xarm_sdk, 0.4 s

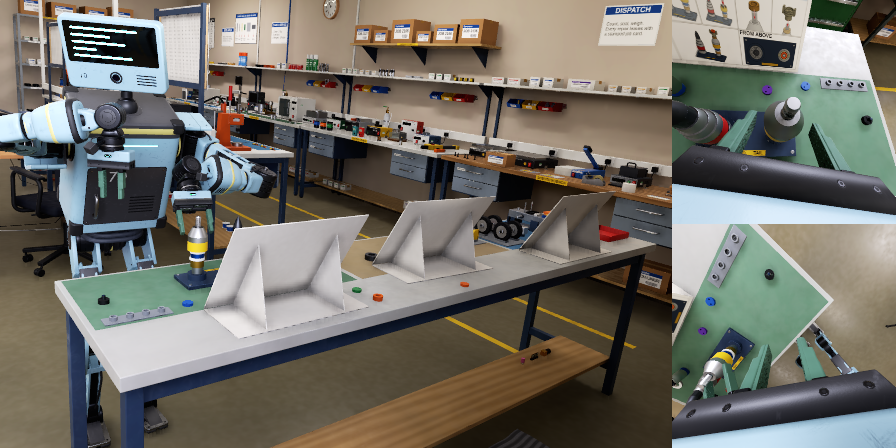R 503 -157 1090, 1 0 -100, -59 -80 -1, 36. L 546 69 979, 67 -11 -73, -16 -99 0, 73. Base. Camera 2032 -563 1438, -77 59 -25, 59 80 9
right.set_servo_cartesian([502.5, -157.5, 1089.5, -179.6, -0.1, -36.5])
right.set_gripper_position(281)
left.set_servo_cartesian([545.8, 68.7, 979.3, -179.7, -42.9, -9.4])
left.set_gripper_position(566)
base.move(0.0, 0.0, 0.0)

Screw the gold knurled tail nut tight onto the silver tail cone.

right.set_servo_cartesian([502.3, -157.4, 1089.9, -179.6, -0.1, -36.5])
right.set_gripper_position(279)
left.set_servo_cartesian([488.1, 102.6, 1000.4, -179.5, -39.0, -5.3])
left.set_gripper_position(442)
base.move(0.1, 0.1, 0.0)
